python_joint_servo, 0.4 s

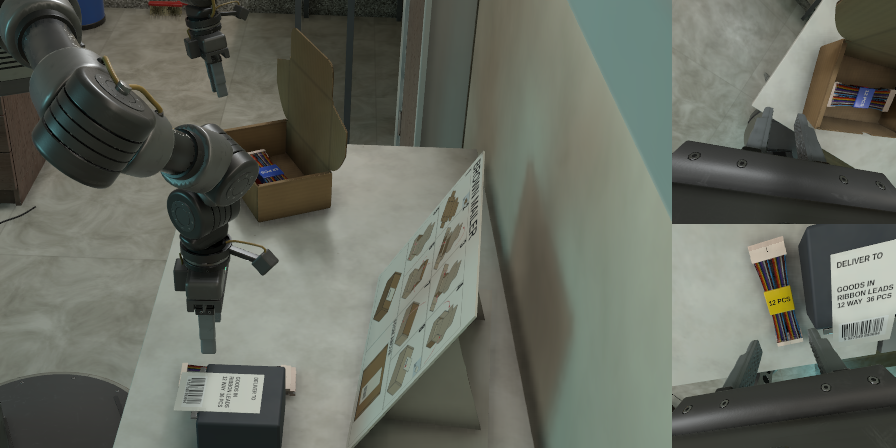R joints 83 94 -122 126 -56 -22 -40, 224 -513 100, 1 0 -100, -41 -91 0, 60. L joints 85 32 -109 113 -62 -19 -15, 472 177 132, 14 -14 -98, -3 -99 14, 29. Torso joints 824. Base. Camera -102 -1604 1010, 36 76 -54, 91 -41 3
right.servo_j([1.444, 1.633, -2.138, 2.203, -0.971, -0.385, -0.700])
right.gripper.move(0.060)
left.servo_j([1.476, 0.564, -1.896, 1.976, -1.076, -0.327, -0.254])
left.gripper.move(0.029)
torso.move(0.824)
base.move(0.000, 0.000, 0.000)

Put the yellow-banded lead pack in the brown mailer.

right.servo_j([1.349, 1.586, -2.226, 2.165, -0.781, -0.444, -0.755])
left.servo_j([1.476, 0.564, -1.896, 1.977, -1.076, -0.328, -0.253])
